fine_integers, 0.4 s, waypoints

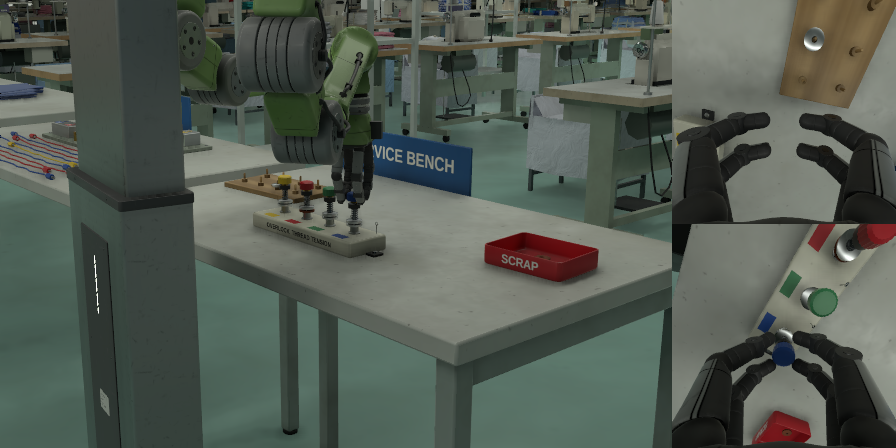R 314 41 923, 0 0 -100, 72 70 0, 18, tips 18 -17 147, 18 17 146, -18 17 146, -18 -18 147. L 401 396 929, 0 0 -100, 91 42 0, 28, tips 18 22 130, 18 -22 131, -18 -21 130, -18 22 130. Base. Camera -567 -1415 1313, 49 84 -25, 86 -50 0
31352,4092,92324,12201,28911,-10,1840,1812,-1694,14672,1842,1746,14646,-1842,1698,14637,-1842,-1794,14697,40100,39640,92910,16940,26410,-35,2800,1843,2220,13048,1842,-2180,13063,-1842,-2138,13009,-1842,2192,13032,0,0,0

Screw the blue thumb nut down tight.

31446,3994,92269,-1722,31370,-23,1590,1843,-1590,14675,1842,1641,14637,-1842,1636,14633,-1842,-1643,14680,40177,39608,92897,16944,26415,-35,2835,1843,2255,13062,1842,-2156,13077,-1842,-2089,12958,-1842,2217,13043,-27,-2,-2
